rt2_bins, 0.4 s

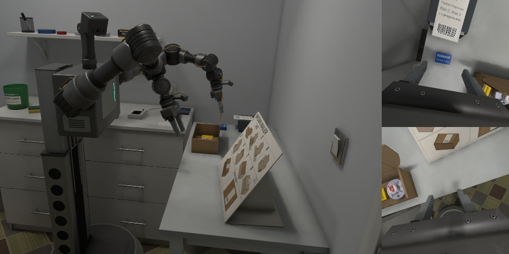R 483 -141 168, 42 -8 -90, -18 -98 0, 56. L 685 380 128, 27 -1 -96, -2 -100 0, 85. Base. Camera 573 -1349 628, -4 94 -34, 100 5 4

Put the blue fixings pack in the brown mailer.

0 128 128 128 128 128 128 124 134 131 118 128 127 129 59 128 128 128
